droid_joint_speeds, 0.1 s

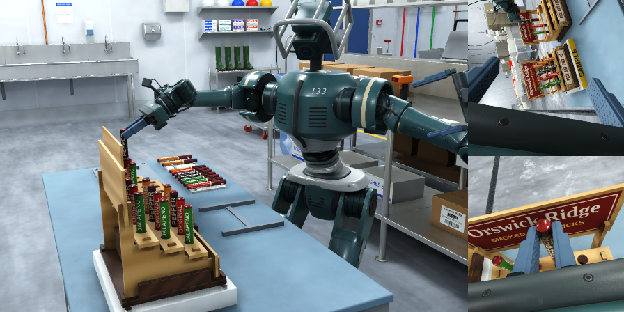R joints 88 51 -76 109 -147 95 79, 587 -305 265, 75 -43 -50, -49 -87 0, 17. L joints 21 71 31 82 -44 109 -152, 345 445 366, 28 -90 -34, 14 39 -91, 110. Torso joints 360. Base. Camera 1508 763 567, -77 -58 -26, -59 80 -2

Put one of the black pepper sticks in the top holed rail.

[-0.11, 0.05, -0.04, 0.05, -0.09, -0.07, 0.07, 0.88, 0.00, 0.00, 0.00, 0.00, 0.00, 0.00, 0.00, 0.00, 0.000, 0.000, 0.000, 0.00]
